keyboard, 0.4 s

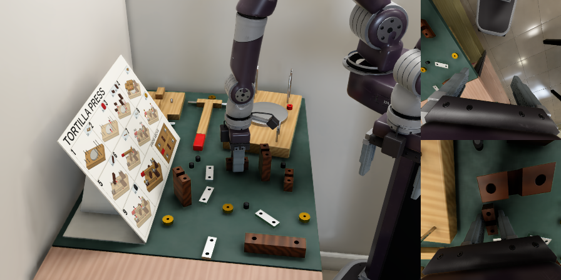R 67 723 967, 0 100 0, 7 0 -100, 32. L 342 546 676, 0 100 0, 73 0 -68, 94. Base. Camera 1602, 0 56 83, 100 1 0

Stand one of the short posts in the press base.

R> r8 w1 x32
